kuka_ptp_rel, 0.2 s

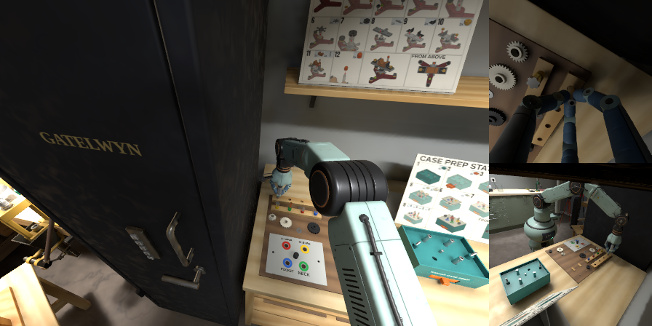R joints -16 54 60 -2 60 20, 621 181 919, 0 0 -100, 100 -5 0, 6, tips 0 -9 146, 10 7 146, -10 4 146. Torso joints 305. Base. Camera 53 227 1567, 74 15 -65, 20 -98 0

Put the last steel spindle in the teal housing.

PTP_REL {A1 0.06, A2 -1.07, A3 0.14, A4 0.03, A5 0.92, A6 -0.10}
GRIP(0.0)
SET_middle({middle_x -0.1, middle_y 1.2, middle_z 0.6})
